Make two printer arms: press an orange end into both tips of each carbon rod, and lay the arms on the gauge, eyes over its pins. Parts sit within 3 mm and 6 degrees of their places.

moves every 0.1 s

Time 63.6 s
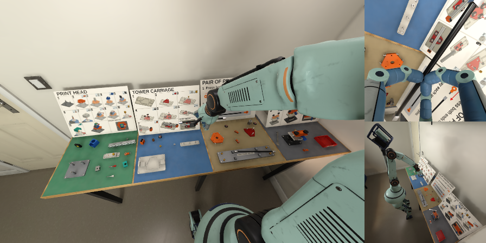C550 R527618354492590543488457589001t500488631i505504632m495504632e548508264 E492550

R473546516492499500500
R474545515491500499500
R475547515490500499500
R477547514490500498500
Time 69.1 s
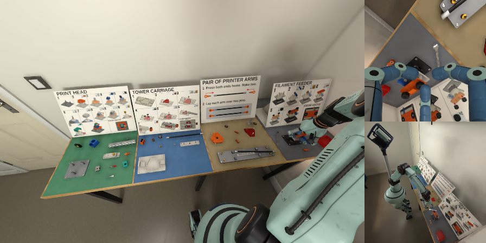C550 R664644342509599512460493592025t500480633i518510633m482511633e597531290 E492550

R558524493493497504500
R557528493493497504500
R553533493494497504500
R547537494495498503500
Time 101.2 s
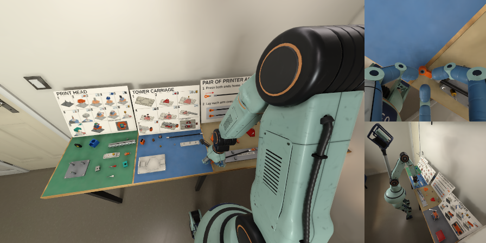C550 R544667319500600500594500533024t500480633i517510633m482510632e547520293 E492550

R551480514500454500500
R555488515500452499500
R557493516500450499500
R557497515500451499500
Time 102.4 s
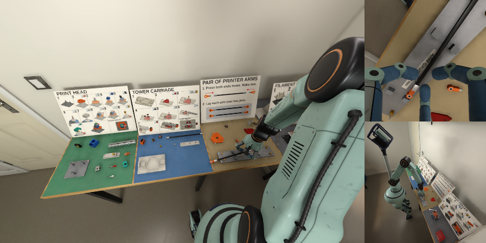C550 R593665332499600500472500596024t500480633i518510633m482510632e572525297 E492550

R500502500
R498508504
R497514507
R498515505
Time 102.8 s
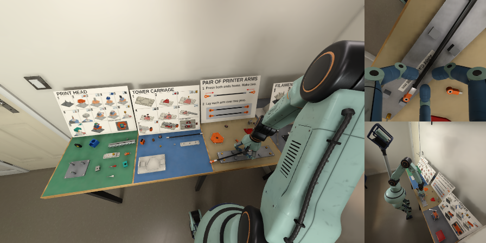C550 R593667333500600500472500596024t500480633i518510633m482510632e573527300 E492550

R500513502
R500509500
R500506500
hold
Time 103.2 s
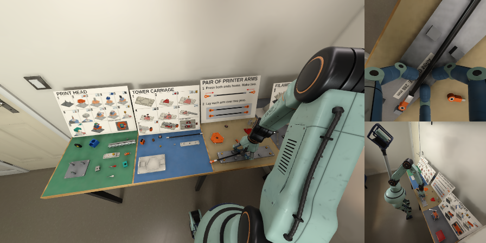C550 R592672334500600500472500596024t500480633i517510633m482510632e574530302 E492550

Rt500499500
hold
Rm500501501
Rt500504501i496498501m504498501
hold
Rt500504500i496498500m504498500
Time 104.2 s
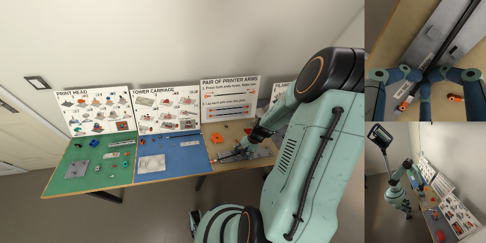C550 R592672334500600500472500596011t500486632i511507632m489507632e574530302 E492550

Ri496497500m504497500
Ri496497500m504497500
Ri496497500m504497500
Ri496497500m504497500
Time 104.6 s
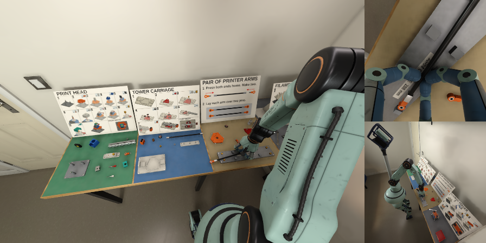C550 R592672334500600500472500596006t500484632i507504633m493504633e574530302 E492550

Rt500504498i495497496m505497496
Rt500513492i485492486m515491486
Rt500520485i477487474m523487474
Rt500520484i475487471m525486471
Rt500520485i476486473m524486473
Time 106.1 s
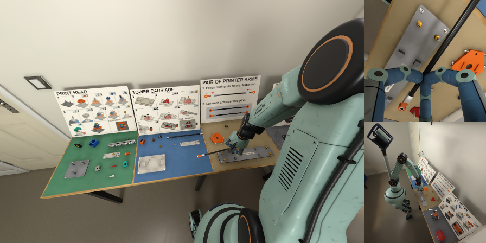C550 R570657336502599512477489597001t500487631i505503631m495504631e560518290 E492550

R437500505503504502500
R437505505498504503500
R437510506495504504500
R438517506492504503500
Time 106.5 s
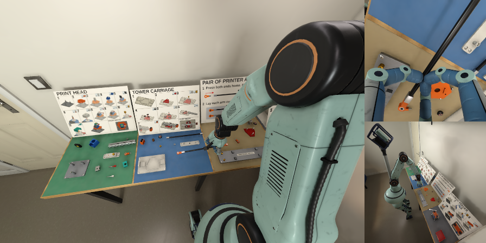C550 R547659338501600510482491598001t500487631i505503632m495504631e548519292 E492550

R445523505490504501500
R464528504
R485529502497501501500
R497521500
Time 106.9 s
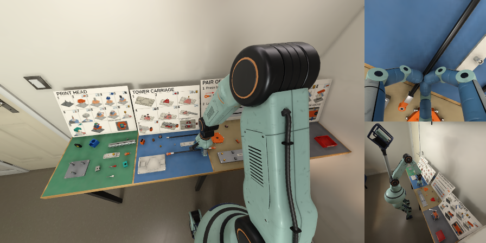C550 R531672339501600500486500599001t500487631i505504632m495504631e539528303 E492550

R500511500
R500505500
R500503500
R500502500
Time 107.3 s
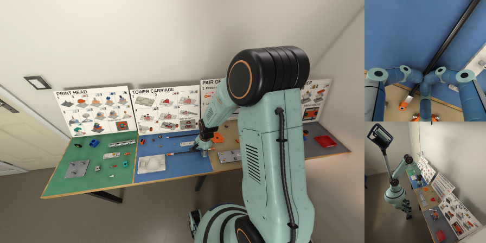C550 R531674339500600500486500599001t500487631i505504632m495504631e539531305 E492550

hold
hold
Rm523486473
Rt500513491i483490482m516490482
Rt500502498i499499495m501499495
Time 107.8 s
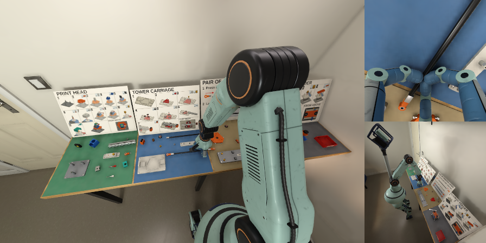C550 R531674339500600500486500599001t500487631i505504632m495504631e539531305 E492550

Rt500493502i511506501m489506501
Rt500492503i512506502m488506502
Rt500492502i511505502m489505502
Rt500497500m494503501
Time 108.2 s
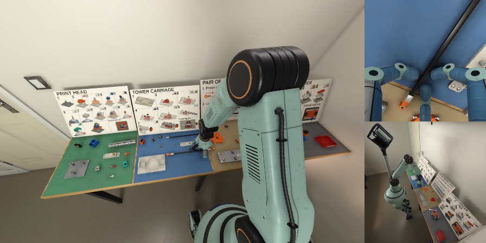C550 R531674339500600500486500599023t500479633i517510632m484510632e539531305 E492550

Rt500498500i502501500
hold
Rt500501500
Rt500501500
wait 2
R500494500
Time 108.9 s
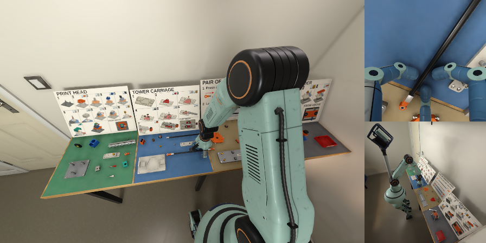C550 R531674339500600500486500599025t500480632i518510632m482511632e539531305 E492550

R499486502
R494478511
R489474523
R483480534
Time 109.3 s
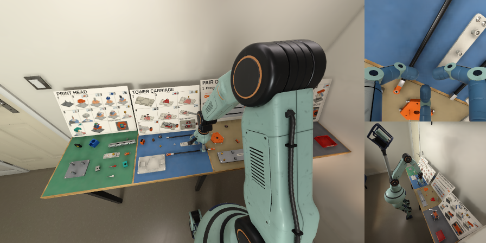C550 R528664346500600500486500599025t500480632i518510632m482511632e539527301 E492550

R479489542
R478498546
R479503544
R484509532
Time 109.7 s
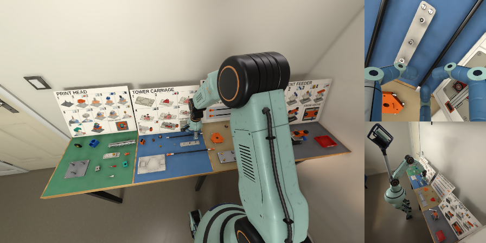C550 R519664364500600499486501599025t500480632i518510632m482511632e535534308 E492550

R491512519
R497509508
hold
hold
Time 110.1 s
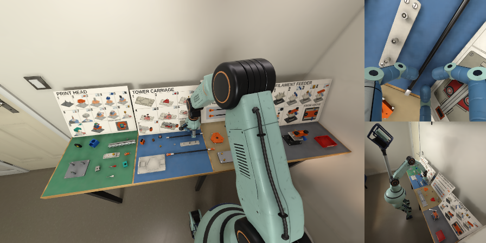C550 R517667367500600500486500599025t500480632i518510632m482511632e533539312 E492550

hold
R500508500500499500500
R500516500
R500517500
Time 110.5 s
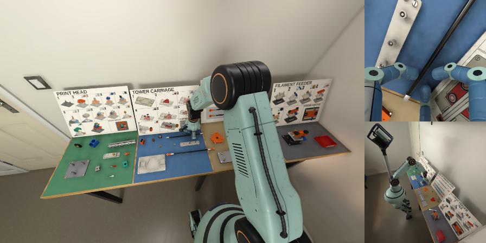C550 R517671367500600500485500599025t500480632i518510632m482511632e533541313 E492550

R500512500
R500509500
R500506500
R500503500
hold
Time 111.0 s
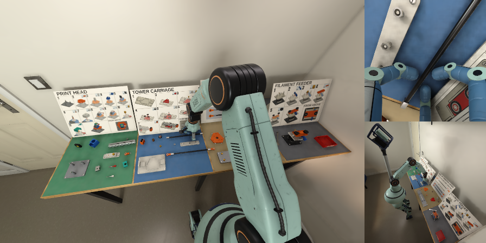C550 R517674368500600500485500599025t500480632i518510632m482511632e532543315 E492550

Rm500500501
Rt500500501
Rt500504501i496498501m504498501
hold
Rt500504500i496498500m504497500
Rt500504500i496497500m504497500
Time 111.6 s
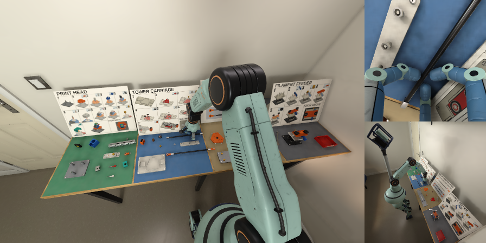C550 R517674368500600500485500599018t500483632i514508633m485509632e532543315 E492550

Ri496498500m504497500
Rt500503500i496498500m504498500
Rt500499500i496498500m504498500
Ri496497500m504498500
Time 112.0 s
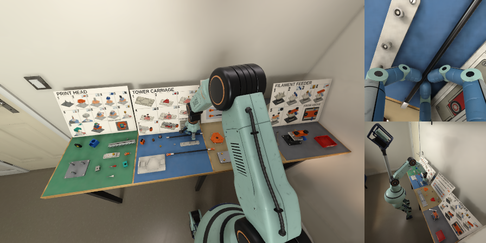C550 R517674368500600500485500599010t500486632i511507632m489507632e532543315 E492550

Ri496497500m504498500
Ri496498500m504498500
Ri496498500m504498500
Ri496497500m504497500
Ri498498500m502498500
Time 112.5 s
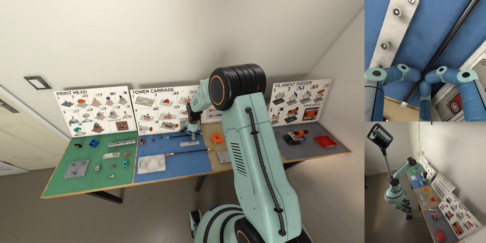C550 R517674368500600500485500599006t500484633i507504633m493504633e532543315 E492550

Rt500508496i490494492m510494492
Rt500516489i481489481m519489481
Rt500521483i475486471m525486471
Rt500519485i477486473m523486473
Rt500519486i476486474
Rt500519486m523486474
Ri476486473
hold
R500500500
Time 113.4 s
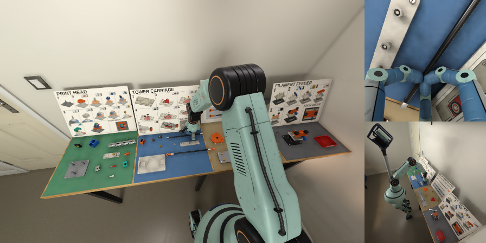C550 R517674368500600500486500599001t500487630i505503631m495503631e532543315 E492550

R500494500
R502485499
R510472495502499501500
R521465490504499501500
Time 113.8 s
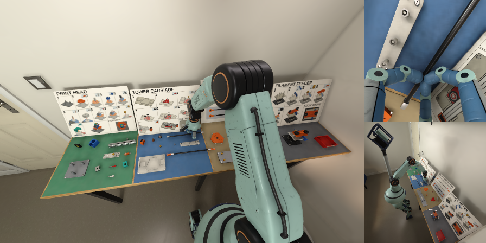C550 R518670367500600500485500599001t500487631i505503631m495504631e534538312 E492550

R536469484507498501500
R546480479509498501500
R551487477510498500500
R552491477509498499500
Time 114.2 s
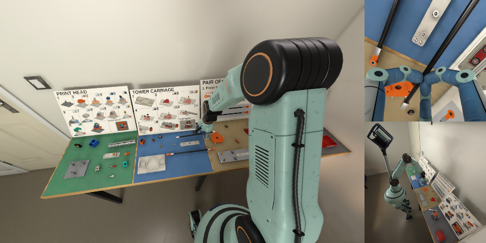C550 R537658359498599514482486597001t500487631i505503631m495504631e544525299 E492550

R552494477506497498500
R552497477503498497500
R553499477500498496500
R552500479497498497500
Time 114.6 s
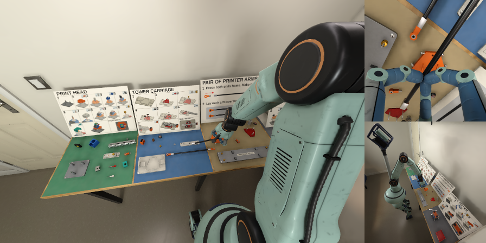C550 R559656349500598520478481596001t500487631i505503631m495504631e554519292 E492550

R553502479493498498500
R553505479490497499500
R553509479489497500500
R550512480489498500500
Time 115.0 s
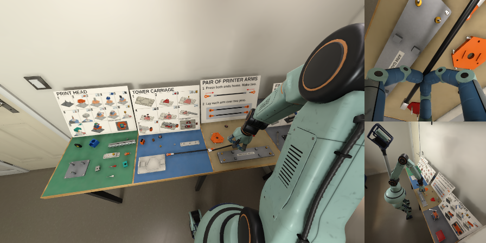C550 R582658340500600508474492596001t500487631i505503631m495504631e565520292 E492550

R537515486492499500500
R524516491495499500500
R511511496497499500500
R503504499
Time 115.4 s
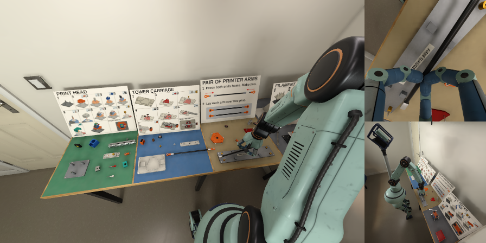C550 R593663335499600500472500596001t500487631i505503631m495504631e572525296 E492550

hold
hold
R500504500
R500508500
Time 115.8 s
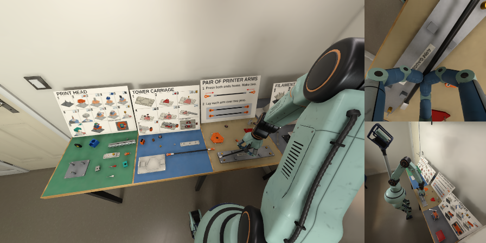C550 R593664335499600500472500596001t500487631i505503631m495504631e572525297 E492550

R499512501
R499514500
R500513500
R500510500
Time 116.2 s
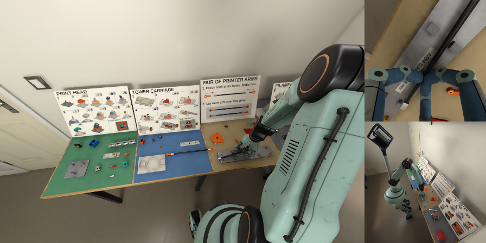C550 R593670335499600500472500596001t500487631i505503631m495504631e574529301 E492550

R500507500
R500505500
hold
hold
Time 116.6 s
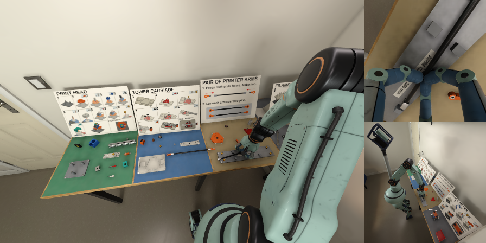C550 R593672335499600500472500596001t500487631i505503631m495504631e574530302 E492550

hold
Rt500517487i479487476m521487476
Rt500508495i490494489m509494489
Rt500496501i506503499m494503499
Rt500492502i512507501m487506501
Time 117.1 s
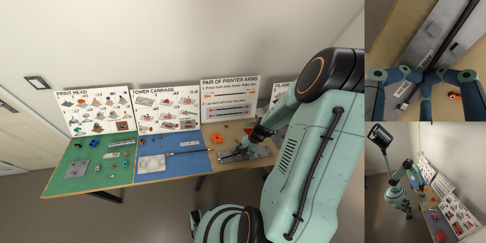C550 R593672335499600500472500596003t500486631i506505631m494505630e574530302 E492550

Rt500492502
Ri509504502
Rt500498500i504501501
hold
Rt500501500
Rt500501500
hold
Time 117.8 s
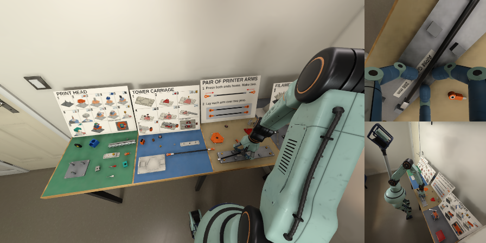C550 R593672335499600500472500596025t500480632i518510633m482510632e574530302 E492550

hold
R500492500
R497484500500501500500
R481478500500504500500
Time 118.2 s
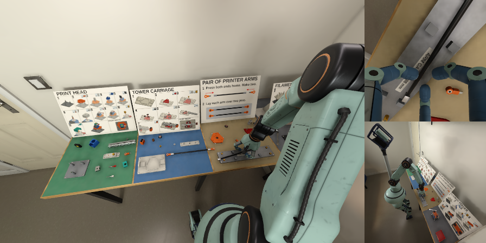C550 R592667335499600500474500597025t500480632i518510633m482510632e573528300 E492550

R462478499500507500500
R448483499500510500500
R441490499500511501500
R438495500499512501500
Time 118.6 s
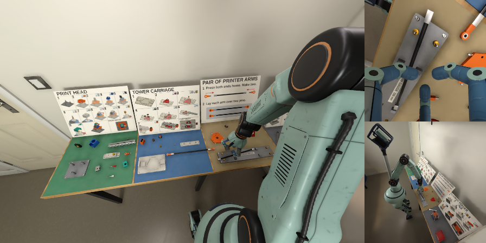C550 R569661335500600500488500599025t500480632i518510633m482510632e561521295 E492550

R437496500499512501500
R436497499500512501500
R436497499500512501500
R437498499500512501500
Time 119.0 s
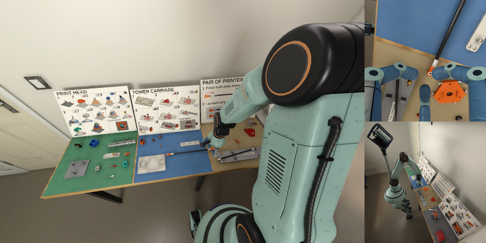C550 R542659334500600500506500600025t500480632i518510633m482510632e548520293 E492550

R437499500500512501500
R437499500500512502500
R436499500499512502500
R436500500500512501500
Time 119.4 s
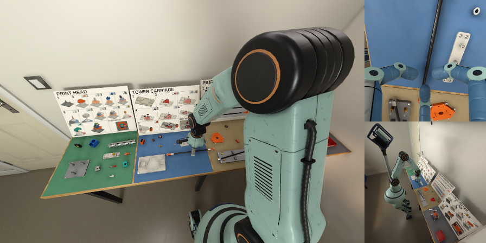C550 R515659334500600500524500597025t500480632i518510633m482510632e535521292 E492550

R436501499500512501500
R435500499500513501500
R436500500499512501500
R437501500499512501500
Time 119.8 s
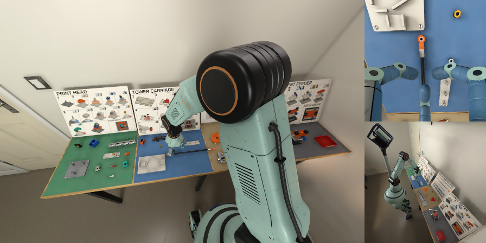C550 R491659334501600500539500592025t500480632i518510633m482510632e522526293 E492550

R436502500500512501500
R437502500500512501500
R437503499500512501500
R437503499500512501500
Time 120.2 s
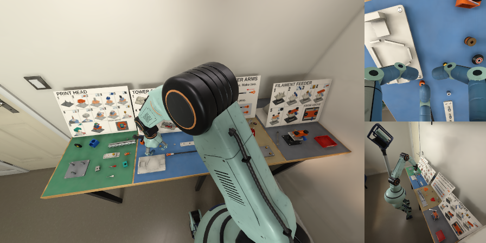C550 R460660334501600500557500582025t500480632i518510633m482510632e508534293 E492550

R437504500500512501500
R437504500500512501500
R436505500500512501500
R437507500500512501500
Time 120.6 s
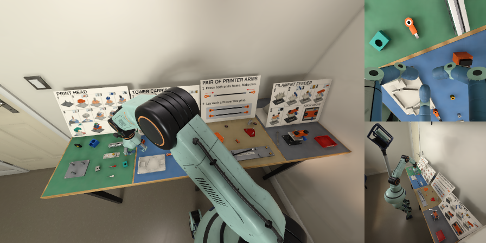C550 R433662334501600500571500570025t500480632i518510633m482510632e493546293 E492550

R441509499500511501500
R456512499500508501500
R472513500501505501500
R487509501501503501500
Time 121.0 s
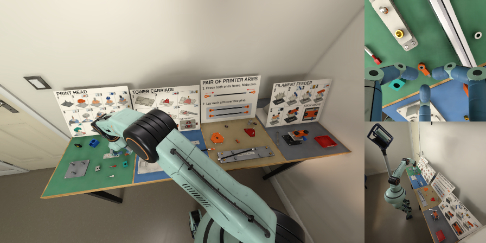C550 R416667333501600500579499562025t500480632i518510633m482510632e482562293 E492550

hold
hold
hold
R500508496
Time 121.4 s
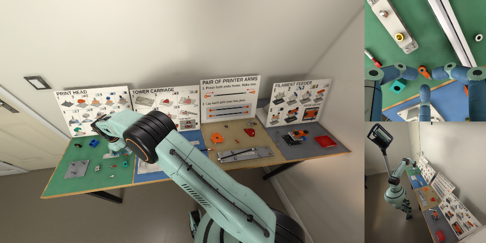C550 R416667334500600500579500561025t500480632i518510633m482510632e481563293 E492550

R500516492
R500516494
R500513498
R500509500
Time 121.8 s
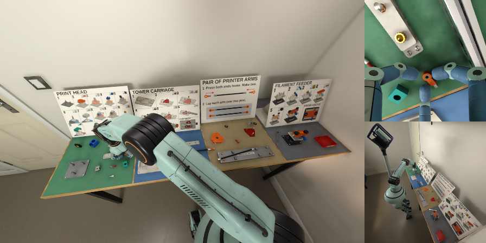C550 R416673331500600500579500561025t500480632i518510633m482510632e480566293 E492550

R500506501
hold
hold
Rt500505500i496498500m504498500
R500501500
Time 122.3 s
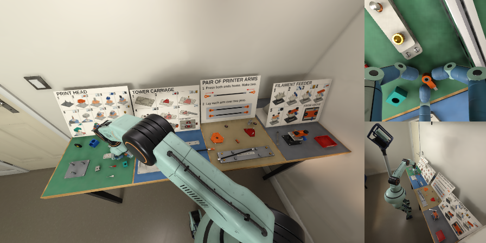C550 R416674332500600500579500561023t500481632i517509632m483509632e480566293 E492550

Ri496498500
Rt500504500i496498500m504498500
Ri496498500m504498500
Rt500504500i496498500
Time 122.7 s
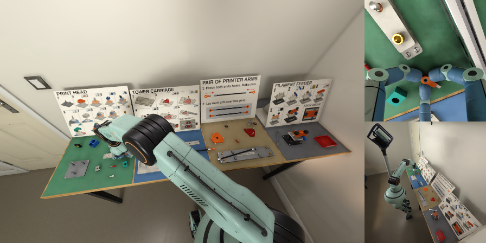C550 R416674332500600500579500561013t500486632i513507632m487507632e480566293 E492550

Rt500501500i500501500m500501500
Rt500501499i498499498m502499498
hold
Ri497498499m503498499
